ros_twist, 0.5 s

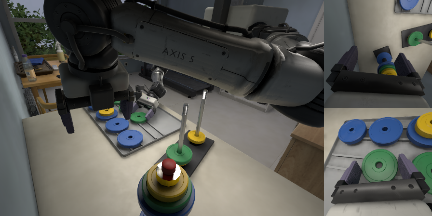R 426 -74 40, 71 49 -50, 56 -83 0, 94. L 607 348 307, 5 -25 -97, -98 -18 0, 94. Base. Camera 595 644 479, -33 -81 -48, -94 34 6

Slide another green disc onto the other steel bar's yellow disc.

right_twist: {linear: {x: 0.013, y: 0.008, z: -0.012}, angular: {x: 0.00, y: 0.00, z: 0.00}}
right_gripper: {position: 0.094}
left_twist: {linear: {x: 0.000, y: 0.000, z: 0.000}, angular: {x: 0.00, y: 0.00, z: 0.00}}
left_gripper: {position: 0.094}
cmd_vel: {linear: {x: 0.000, y: 0.000}, angular: {z: 0.000}}
